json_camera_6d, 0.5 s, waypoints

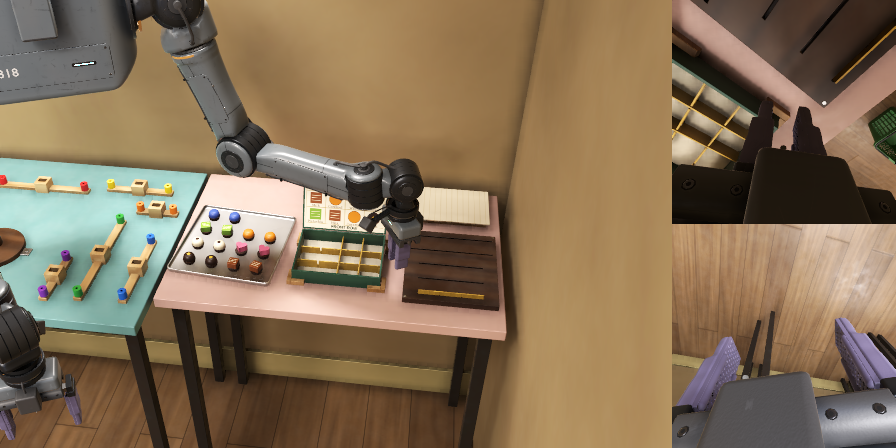R -483 327 1213, 0 78 62, -96 18 -23, 94. L 136 75 1602, -1 78 62, 37 58 -73, 22. Base. Camera 1131, 0 -78 -62
{"right": {"position": [-0.483, 0.327, 1.213], "rotation": [0.286, 0.595, -0.751, -0.958, 0.176, -0.225], "gripper": 0.094}, "left": {"position": [0.136, 0.075, 1.602], "rotation": [0.929, -0.226, 0.293, 0.370, 0.579, -0.727], "gripper": 0.022}, "base": [0.000, 0.000, 0.000]}

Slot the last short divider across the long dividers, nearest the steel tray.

{"right": {"position": [-0.483, 0.327, 1.213], "rotation": [0.286, 0.595, -0.751, -0.958, 0.176, -0.225], "gripper": 0.094}, "left": {"position": [0.220, 0.103, 1.566], "rotation": [0.992, 0.078, -0.100, -0.127, 0.616, -0.777], "gripper": 0.022}, "base": [0.000, 0.000, 0.000]}
